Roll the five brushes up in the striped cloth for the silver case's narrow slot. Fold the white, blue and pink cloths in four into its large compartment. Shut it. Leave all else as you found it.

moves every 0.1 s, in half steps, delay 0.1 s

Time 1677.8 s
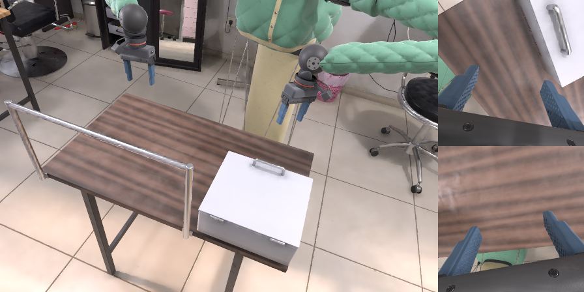C544 R448662496506599486407511534079e392599619 L577662456489598486413483453080e703575445

hold
hold
hold
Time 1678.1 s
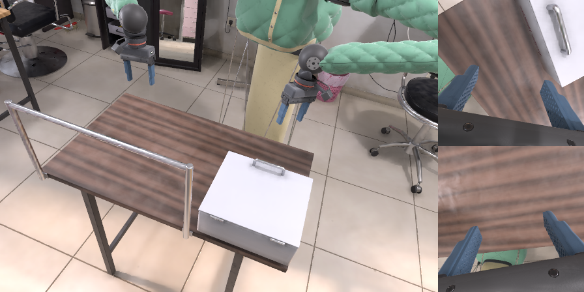C544 R448662496506599486407511534079e392599619 L577662456489598486413483453080e703575445

done
